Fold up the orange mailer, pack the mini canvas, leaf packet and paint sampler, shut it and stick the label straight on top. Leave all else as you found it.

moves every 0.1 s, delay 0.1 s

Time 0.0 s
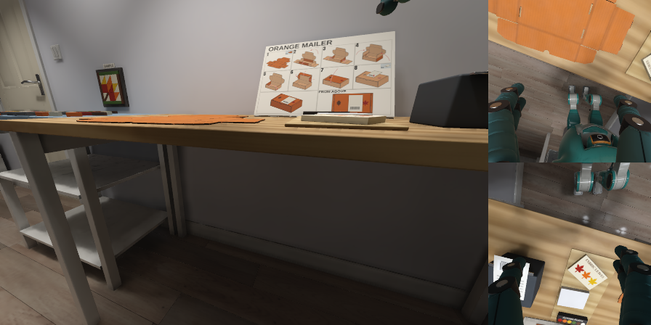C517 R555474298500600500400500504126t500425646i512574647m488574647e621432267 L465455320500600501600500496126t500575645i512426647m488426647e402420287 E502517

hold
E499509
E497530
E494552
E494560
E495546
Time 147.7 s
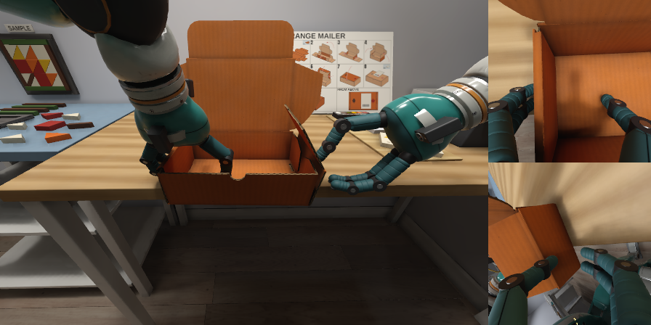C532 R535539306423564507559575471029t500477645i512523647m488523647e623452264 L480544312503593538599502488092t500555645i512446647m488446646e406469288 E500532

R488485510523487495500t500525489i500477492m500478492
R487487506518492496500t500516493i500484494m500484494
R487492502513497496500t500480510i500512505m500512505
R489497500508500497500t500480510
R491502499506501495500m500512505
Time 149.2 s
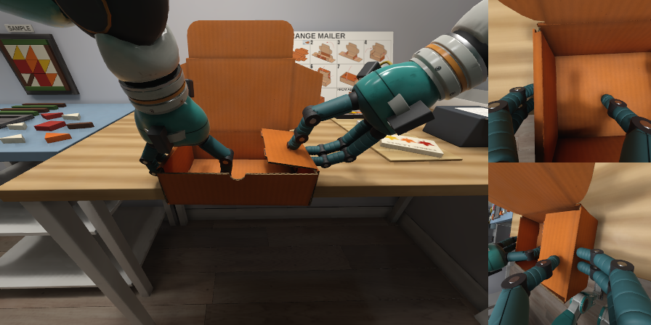C532 R526534308438573529579559519025t500477646i512519646m488519647e605432275 L480544312503593538599502488092t500555645i512446647m488446646e406469288 E500532

R497511494505508481500e444481520
R497513495504508481500t500503499m500499499e439486518 Lt500503500e507505504
R497514496503508481500e436491515
R497513499503509482500t500504499e442498512
R497513500502510482500t500502499e447504510
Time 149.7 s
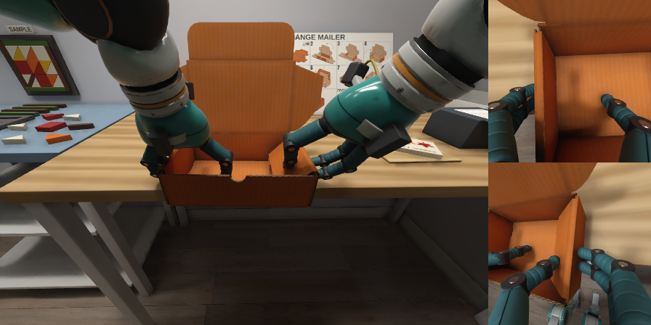C532 R525539306470584544595528511025t500478646i512520646m488520646e575422284 L480545312503593538599501488093t500556645i512446647m488445646e406469288 E500532

R497513500502510482500t500504499i500498500m500497500e449508507
R497512499502508485500t500507498i500495499m500495499e461511506
R498507499501505492500t500510497i500493498m500493498e479507503
Rt500506498i500494498e493503501 Lt500503501
R500502500499500500500t500503499i500496499m500496499
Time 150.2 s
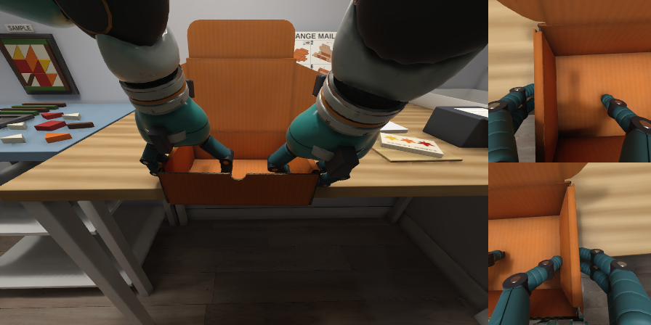C532 R524543305500586551600501497019t500482644i512518646m488518646e554425287 L480544312503593538599502488093t500556645i512446647m488446646e406469288 E500532

Rt500501500i500498499m500497499 Lt500503501
Rt500500501i500498500m500498500
R500502500t500505499i500495499m500494499
R502502501t500515494i500487495m500487495e507504502 Lt500503500
R504502501t500525488i500480492m500479492e516507504
R504502501500498503500t500526487i500480491m500479491e522508504
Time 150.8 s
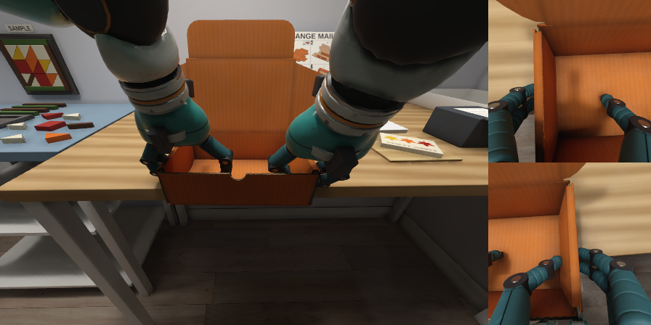C532 R524543306500586550600501497017t500482645i512516646m488516646e555425288 L480544312503593538599501488092t500555646i512446647m488446646e406469288 E500532

R504501501500497505500t500526487i500481492e526508503
R503500500500497506500t500522489i500482493m500481492e529508502
R502499500500497506500t500516493i500486495m500485494e530508501
R502499501500497506500t500515493i500487495m500487494e527508499
R502499501500497505500m500487494e522507498
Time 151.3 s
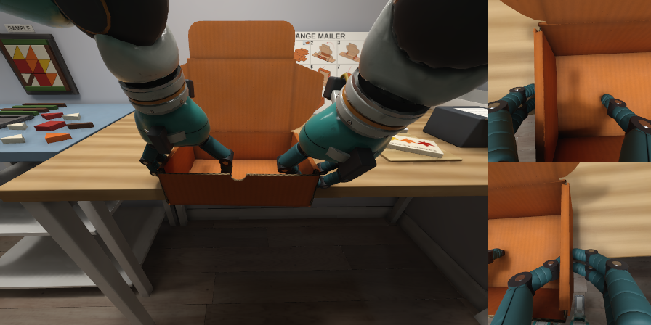C532 R526544305491586550600509502004t500489643i512510644m488510644e568429289 L480544312503593538599502487093t500556645i512446647m488446646e406469288 E500532

Ri500488495
Rt500514494i500490496m500489496
Lt500501500
hold
Rt500516493i500488495m500487495
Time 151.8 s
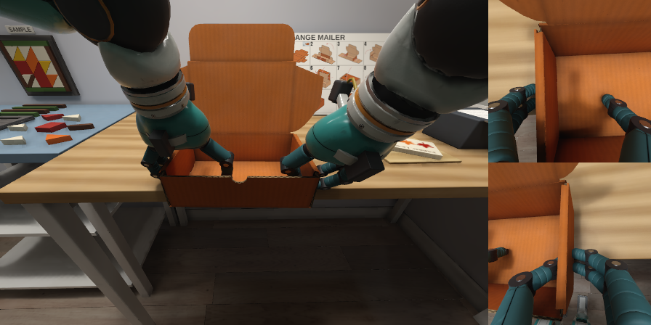C532 R526545305487586550599513504004t500489644i512510645m488510645e574432288 L480545312503593538599502488094t500557645i512446647m488446646e407469288 E500532

Lt500500501
R499499500
hold
Ri500487495m500486494 Lt500499501
Rt500518490i500485493m500483492
Rt500515492i500487494m500485493
Rt500519490i500484493m500483492 L498508499t500497500i500502500m500503500
Rt500522487i500482491m500480490 L498494500498497503500t500490500i500505500m500505500
L499476501497494501500m500506500
Rt500517491i500487494m500485493 L501459504497492498500t500497500i500505500m500506500
Rt500515492i500488495m500486494 L502456503496491497500t500501500i500505500m500505500
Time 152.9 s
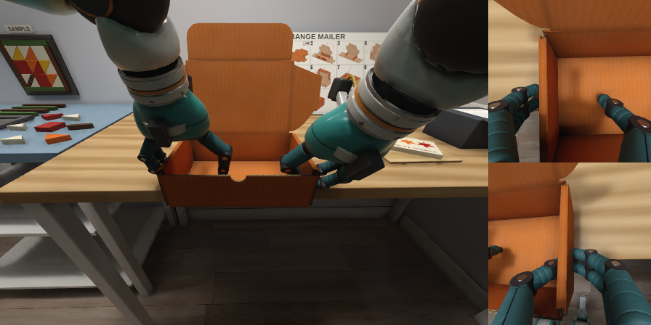C532 R526544305486586550599513505004t500489644i512510645m488510645e574431288 L480540312502593536600501492082t500549646i512450647m488450646e406466288 E500532

L516466503494488494500t500501500i500505500m500504500
Rt500516492 L533480504492484492500t500498500m500503500
L544492504491481490500t500497500
L548500504491480490500t500499500i500502500m500502500
L545507504491481490500t500493500i500506500m500506500
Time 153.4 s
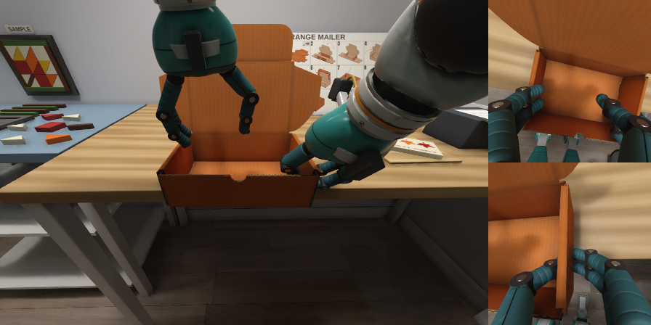C532 R526544305487586550599513504004t500489644i512510645m488510645e574431288 L492525313506597524598489519076t500548646i512455647m488455646e414461291 E500532

L539510504491482490500t500499500i500501500m500501500e527514508
L524508503494488493500t500499500i500499500m500499500
Li500497500
L501499500501499499500
hold
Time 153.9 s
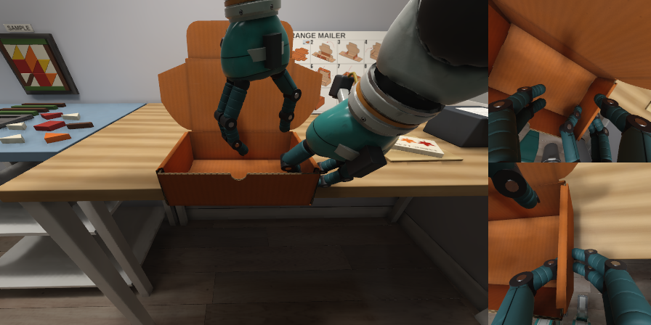C532 R526543305487586550599513504004t500489644i512510645m488510645e574430288 L509527315514598514587481545071t500545646i512457647m488457646e427466295 E500532

hold
hold
hold
L509502503
L518505506
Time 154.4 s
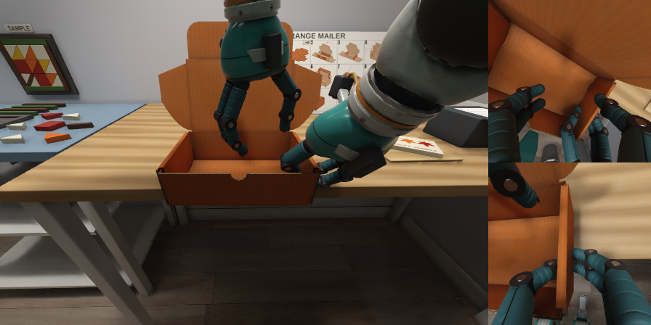C532 R526543305487586550599513504004t500489644i512510645m488510645e574431288 L510527315514598515587480545072t500545646i512456647m488456646e426466295 E500532

L516508505
L508509503
L501509501
L498508500
R500501500e506505501 L497508500
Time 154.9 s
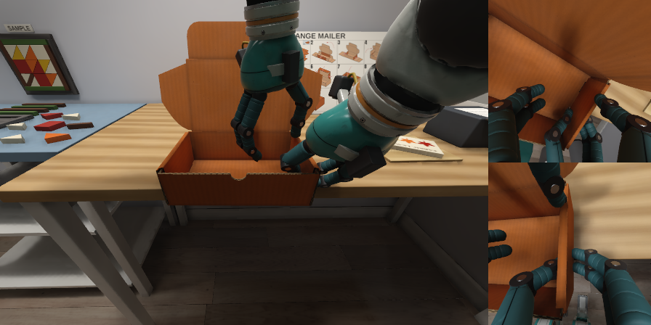C532 R526543305487586550599513504004t500489644i512510645m488510645e574431288 L515531317514598515587480545073t500546645i512456647m488456646e433468296 E500532

R500502500e507508501 L496511500
R500502500e508508501 L495513500499499501500
R500502501t500518491i500487494m500486494e508507501 L494515501
Rt500517491e509507501 L493518501t500497501
R500502500t500518491 L493519502t500495501
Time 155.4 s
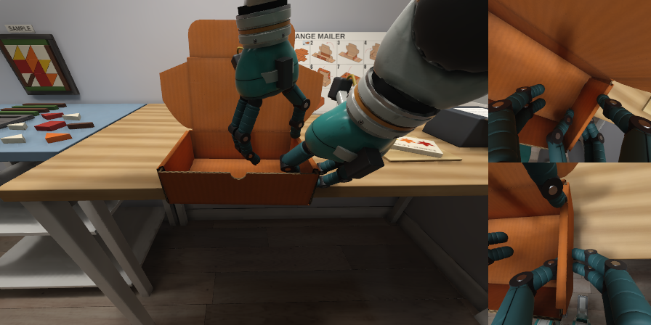C532 R526544306487586550599513504004t500488644i512509645m488509645e577433289 L514532317518597517587476544077t500550644i512456647m488456646e430470296 E500532

Rt500520489i500485493m500484493e504506500 Lt500492502
Rt500523487i500483492m500482491 Lt500491502
Rt500524486i500482491m500481491 Lt500490502
Lt500488502
R500502501i500482492 Lt500487502
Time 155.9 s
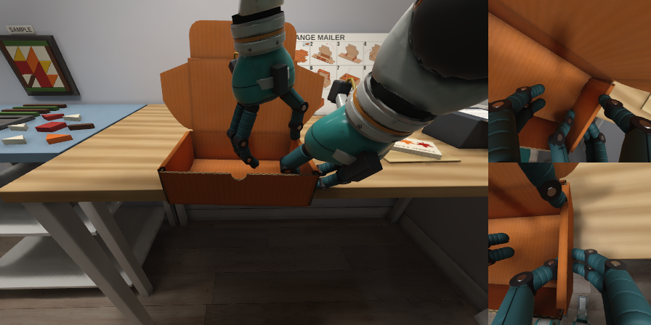C532 R526545306487585550599513504003t500489644i512509645m488509645e579436289 L514534317520596518586474543078t500551645i512456647m488456646e428471295 E500532

Lt500486502
L495509502t500486501
L495497502t500485501
L488484499494496505500t500485501
L477474492493492501500t500487500
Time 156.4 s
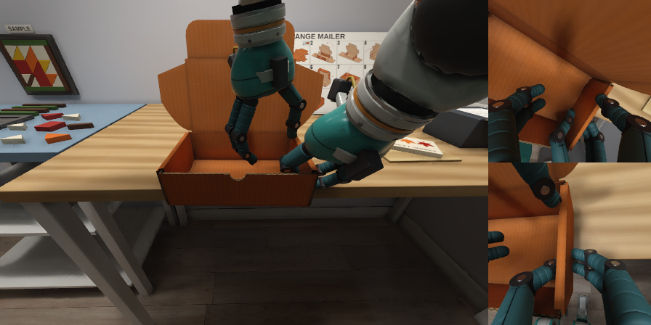C532 R525544305486586550599513505003t500488644i512509644m488509645e579436289 L512531316517597516586477545069t500542646i512456647m488456646e428470295 E500532

L465470486492487496500t500503499
L454474483490483493500t500508499
R500502501500500498500 L446480484488480490500t500509499
R499501501500499495500 L442486487486477488500t500505500
R499500502500499492500 L441490490486476488500e436495458
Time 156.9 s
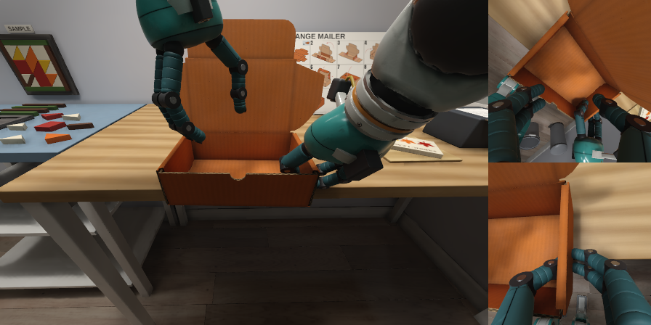C532 R526544305488586550599511505003t500489644i512509645m488509645e578435289 L489518309527596505566478572071t500544645i512456647m488456646e405465288 E500532

R499499502500499492500 L441491492486476488500e442492452
R500499501500499494500t500521488i500484493m500484493 L442492494486476488500e448491447
Rt500519490i500486494m500486494 L442492496486477488500e457489446
Rt500516492i500487495m500488495 L443494499487477488500e466487447
Ri500487494 L445494503487478488500e475485453
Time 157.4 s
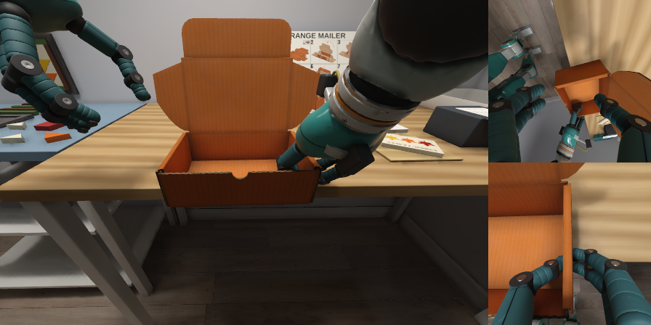C532 R526543306496587550600501506004t500489644i512510645m488509645e571432289 L458512306549587498522490597072t500545646i512456647m488456646e374460261 E500532

L461496503491484492500
L483500501496493497500
hold
hold
L501501500
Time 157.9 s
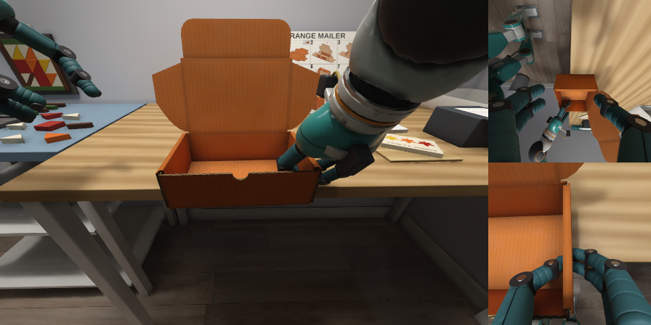C532 R526544306496587550600501506004t500489644i512510645m488510645e570432289 L444510307557582499502500600072t500545646i512456647m488456646e367455246 E500532

hold
hold
R500501499 L501502500
hold
hold
hold
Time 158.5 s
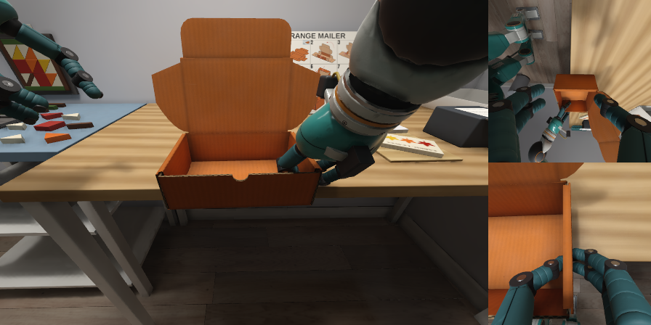C532 R526544306496587550600501506004t500489644i512510645m488510645e570432289 L444511307557582499502500600072t500545646i512456647m488456646e367455247 E500532

hold
B505496500
B512489500
R501502502499500500500 L501501502499500500500 B520481500
B526475500
B531471500
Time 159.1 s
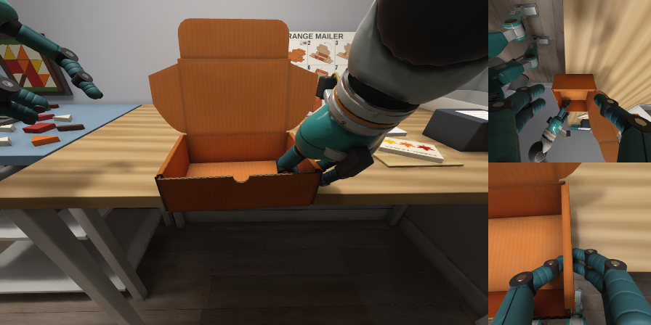C532 R526544306496587550600501506004t500489644i512510645m488510645e569432288 L444511307557582499502500600072t500545646i512456647m488456646e366455246 E500532

B534468500
B535467500
B533469500
B530472500
Rt500517491i500486493m500486493 B526476500
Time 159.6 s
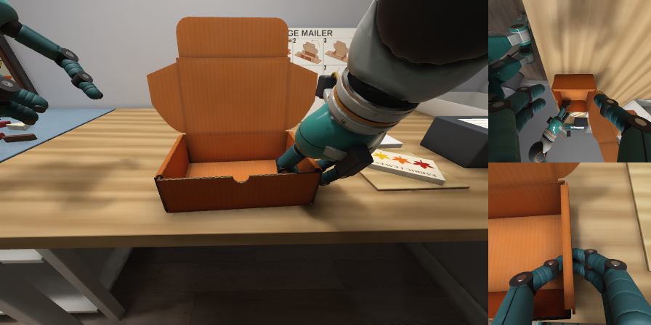C532 R525544306496587549600501506004t500489644i512510645m488510645e568432287 L444511307557582498503500600072t500545646i512456647m488456646e365455245 E500532

Rt500520489i500484492m500484492 L499500499 B520481500
Rt500517492i500486494m500486494 B512488500
Rt500521489i500483492m500483492
R499500498t500523487i500481491m500481491
hold
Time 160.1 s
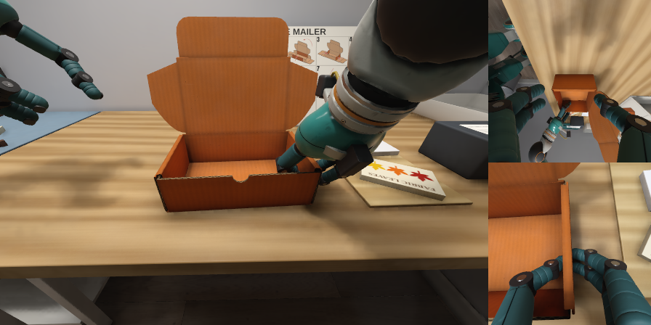C532 R525544306496587549600501506003t500489644i512509645m488509645e570432289 L444511307557582498503500600072t500545646i512456647m488456646e367455247 E500532

Rt500521489i500483492m500483492
Rt500516492i500487494m500487494
hold
hold
hold
R500499500t500508496i500493497m500493497
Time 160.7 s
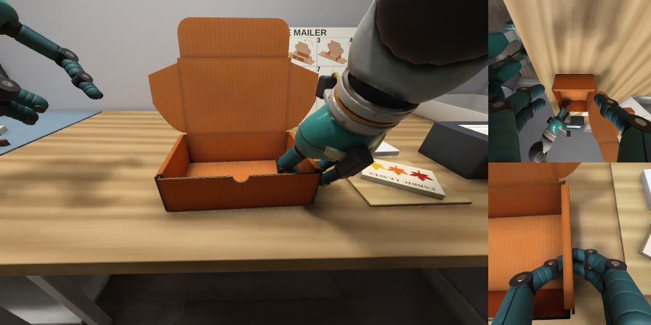C532 R526544306496587549600501506004t500489644i512510645m488509645e570432289 L444511307557582498503500600072t500545646i512456647m488456646e367455247 E500532

R500496500t500499500i500499500m500499500
R500484499500499501500t500499500i500501500m500501500
R501470498499498504500t500498500i500503500m500503500
R503460498497495512500t500498500i500504500m500504500
R505458497496490520500t500492500i500509500m500510500
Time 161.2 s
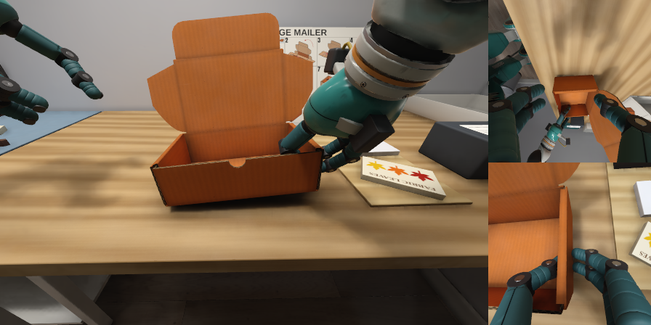C532 R526535305491587548599506509009t500485645i512511645m488512646e574425286 L444511307557582498503500600072t500545646i512456647m488456646e367455247 E500532

R504469499495487525500t500482500i500517501m500519500
R501482503494487527500t500476501i500524501m500524501
R500489507493487527500t500473501i500528501m500527501
R502491510493487526500t500473500i500529500m500528500
R514493514488489521500t500476500i500529500m500528500e513506491
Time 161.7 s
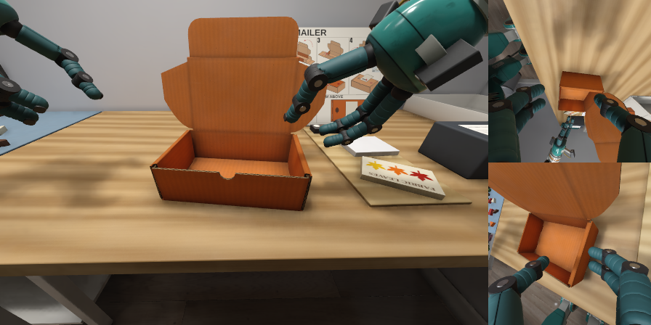C532 R526521306442575531581552526066t500457646i512540647m488540647e608424268 L444511307557582498502500600072t500545646i512456647m488456646e367455247 E500532

R527494518483493513500t500472499i500528500m500527500e498494498
R534496520481497502500t500481499i500516500m500516500e494494502
R538501520481500493500t500490499i500510499m500510499e494497504
R540505521483502486500t500497499e490496507
R542508525488503479500t500499500e484496512
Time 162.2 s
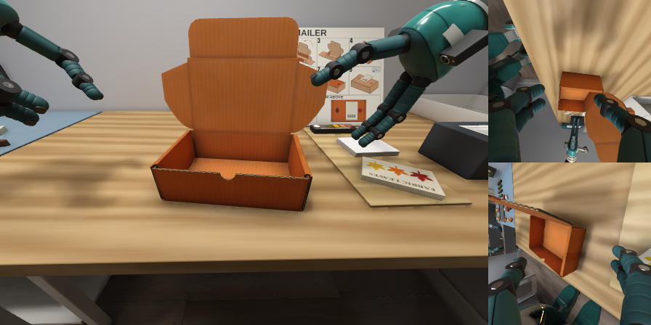C532 R543520316434575504575565512126t500427645i512571647m488571647e610424266 L444511307557582498502500600072t500545646i512456647m488456646e367455247 E500532

R541511528493502474500e478494515
R537515528497502470500m500501500e474497519
R535518528500502469500e471499520
R534518529502501469500e467502522
R528515525502500473500e471506520
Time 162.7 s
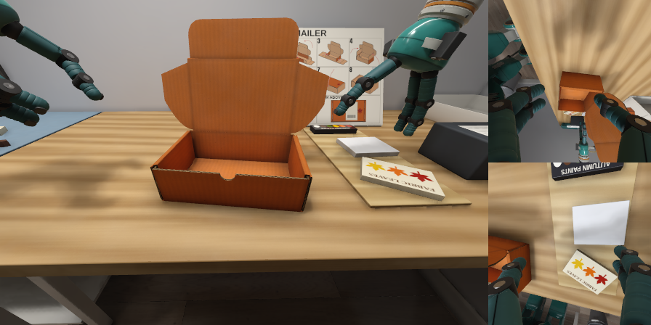C532 R566528331481598498598519503126t500426645i512572647m488573646e599424274 L444511307557582498503500600072t500545646i512456647m488456646e367456247 E500532

R514508513501500485500
hold
R499500499501500499500
hold
hold
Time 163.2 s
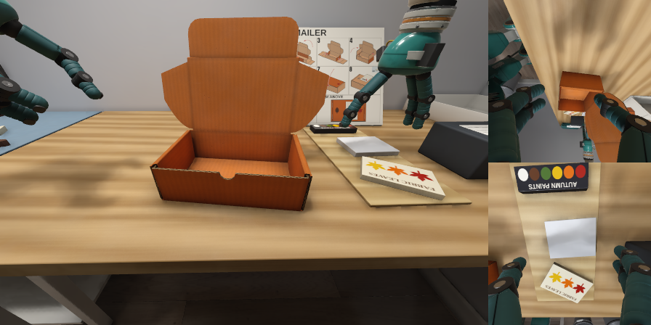C532 R573530336500600500600500503126t500426645i512572647m488573646e591425280 L444511307557582498503500600072t500545646i512456647m488456646e367455247 E500532

hold
R502514503500498500500t500503500i500498500m500497500e507514505
R504528506500497500500t500505500i500495500m500495500e511528508 Le500500500
R505530504t500505500m500495500e510530509
R502522503t500504500i500496500m500495500e507521505
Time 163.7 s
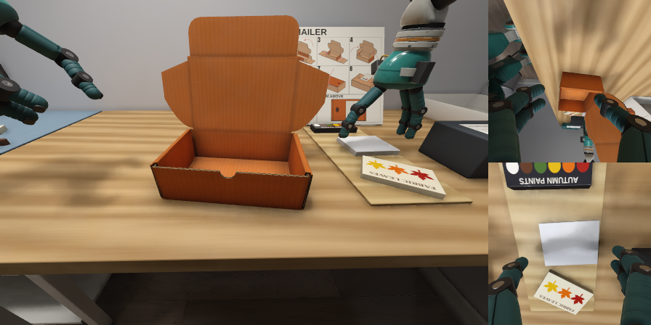C532 R574538337501600500600499506122t500430646i512569647m488569647e593431282 L444511307557582498502500600072t500545646i512456647m488456646e367456247 E500532

R500519500t500501501i500499501m500498501e506517503
R499513500t500511503i500491502m500491502
R500507500t500501500i500498500m500498500
Rt500510502i500491501m500491501
Rt500520502i500486502m500485502
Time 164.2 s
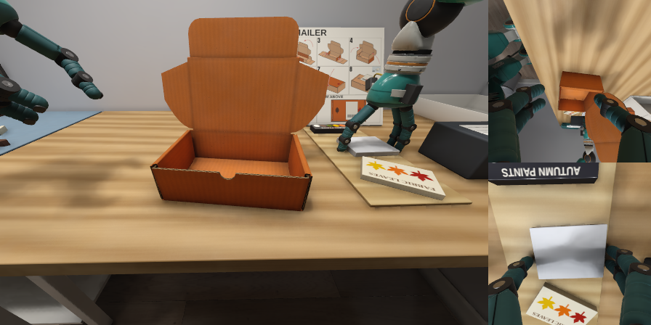C532 R574545338500600500600500506109t500435647i512562648m488562648e595439283 L444511307557582498503500600072t500545646i512456647m488456646e367455247 E500532

Rt500519502i500486502m500486502
Rt500494498i500507498m500507498
R500505499t500488496i500511497m500511497
R500506500t500487496i500511497m500512497e502506501
Rt500491497i500505499m500505499
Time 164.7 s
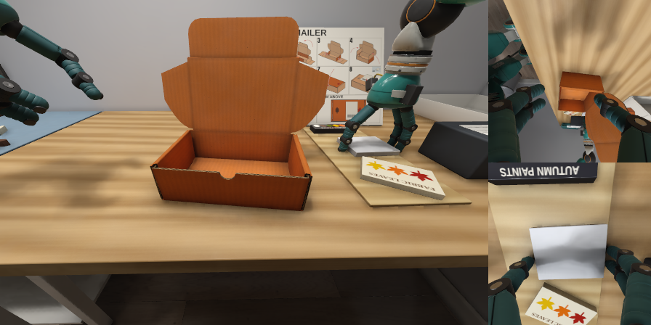C532 R574546338500600500600500506112t500435646i512564647m488564647e595439283 L444511307557582498503500600072t500545646i512456647m488456646e367455247 E500532

Ri500499500m500499500
hold
Rt500499500
R500500499t500508501i500495500m500495500
R500499499i500494500m500494500
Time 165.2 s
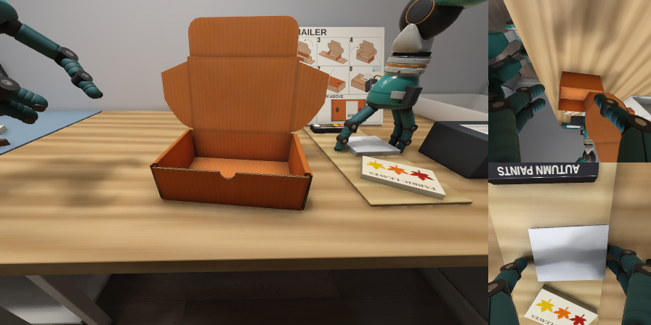C532 R574546338500600500600500506119t500429644i512565646m488565646e596440283 L444511307557582498503500600072t500545646i512456647m488456646e367455247 E500532

R501497500t500508501i500494500m500494500e504501498
Rt500505501i500494500m500494500e505503498
R500499500t500503501i500494500m500494500
Rt500503501i500494501m500494501
Rt500504500i500494500m500494500
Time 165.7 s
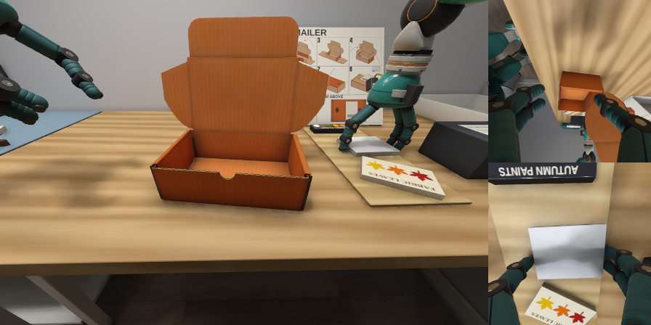C532 R574545337500600500600500506101t500438645i512556646m488556646e597440283 L444511307557582498503500600072t500545646i512456647m488456646e367455247 E500532

Rt500504500i500494500m500494500e504504499
Rt500501500i500499500m500499500
Rt500505501i500498500m500498500
Rt500510502i500496501m500495501
Rt500513502i500493501m500492501
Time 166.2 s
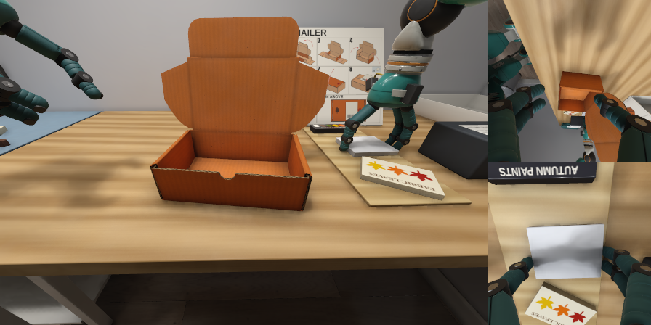C532 R574545337500600500600500506097t500439645i512553646m488553646e599441282 L444511307557582498503500600072t500545646i512456647m488456646e367455247 E500532

Rt500511501i500492501
R500499500t500512500i500489500m500489500
R500489500e507498495
R500476500t500512501e512495491
R497464495e511485488
R492458488500501500500e509476485
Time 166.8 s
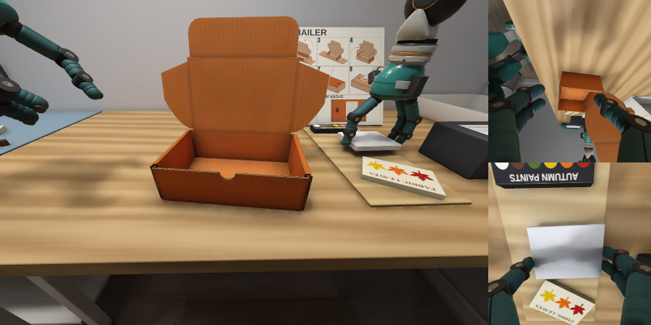C532 R574540337500600500600500506095t500440645i512553646m488553646e601440280 L444511307557582498503500600072t500545646i512456647m488456646e367455247 E500532

R482466471499502500500e512477482
R471479455499504500500e513481482
R466487446500505501500e508481484 Le500498500
R464489444500505501500
R462492444498504500500
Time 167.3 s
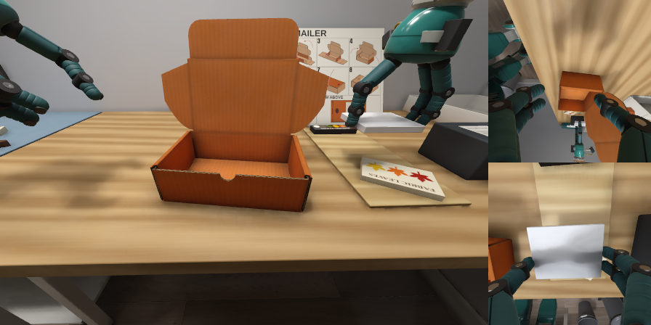C532 R562525320500600501600500501095t500440645i512553646m488552646e607428271 L444511307557582498503500600072t500545646i512456647m488456646e367455247 E500532

R459490449499504500500
R453493463499504500500e474484510
R446496479499504501500e459488520
R442499495499503501500e451492524
R442500507499503500500
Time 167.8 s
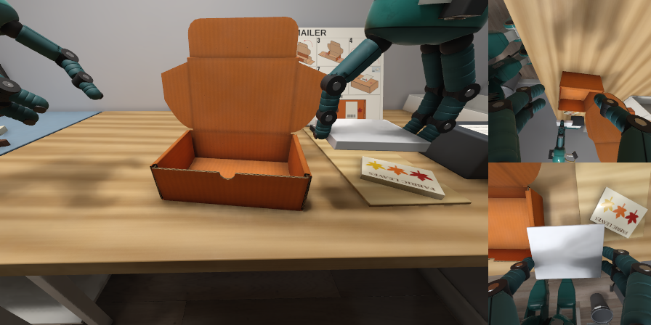C532 R538520297500600501600500493095t500440645i512553646m488552646e596420274 L444511307557582498503500600072t500545646i512456647m488456646e367455247 E500532

R443501513
R444501514499502501500
R444501514500502501500
R446501514500502501500e452509511
R464501509e467506506
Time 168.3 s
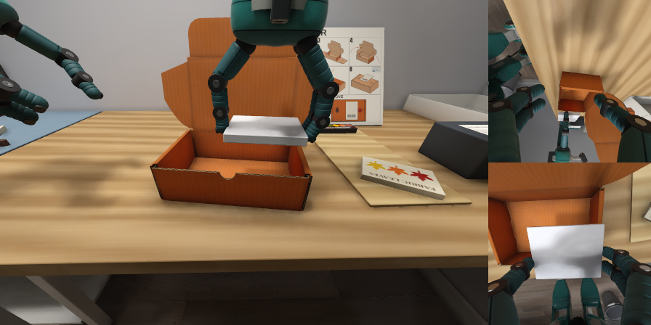C532 R506521303500600500599500489095t500440645i512553646m488552646e568422286 L444511307557582498503500600072t500545646i512456647m488456646e367455247 E500532

R486500504e488502501
Re500501500
hold
hold
R502515507
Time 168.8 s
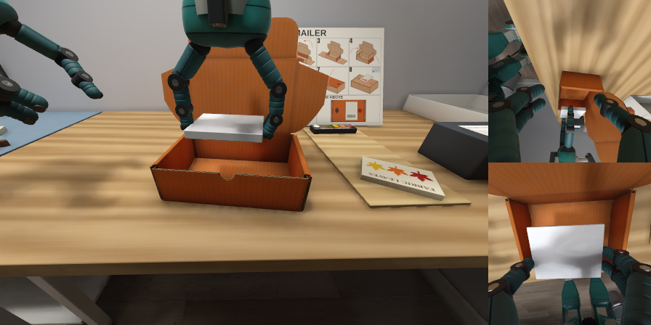C532 R497521306500600500599500488095t500440645i512553646m488552646e559425287 L444511307557582499503500600072t500545646i512456647m488456646e367455247 E500532

R505528513
R505535510
R502535504
R500535501
R499532500
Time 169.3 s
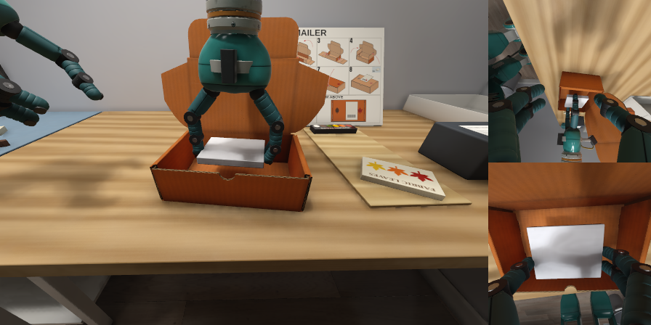C532 R498535309500600499599500488095t500440645i512553646m488552646e558434291 L444511307557582498503500600072t500545646i512456647m488456646e367455247 E500532

R500523500
R501515500
R500507500
hold
R500503500
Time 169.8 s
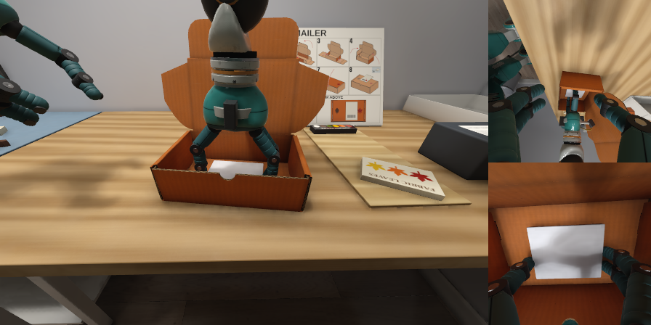C532 R498546309500600500599500488095t500440645i512553646m488553646e555441293 L444511307557582498503500600072t500545646i512456647m488456646e367455247 E500532

hold
Rt500510501i500493501m500493501
Rt500503500i500498500m500497500
Rt500499500i500501500m500501500
R501502500500500501500t500498500i500502500m500502500
R501502500t500497500i500503500m500503500
